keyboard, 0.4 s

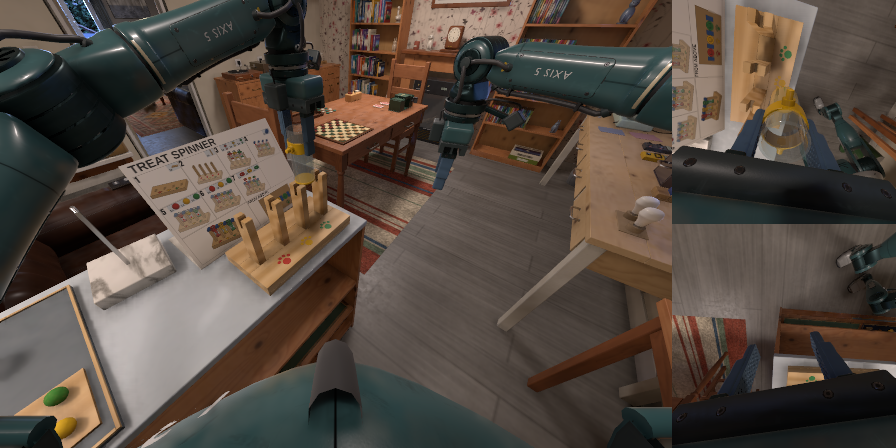R 232 257 444, 0 100 0, -38 0 -93, 64. L -75 188 445, 3 100 0, 78 -2 -63, 46. Base. Camera 1348, 0 67 74, 100 0 0

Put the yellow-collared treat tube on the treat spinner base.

L> a3 f46 s4 x10
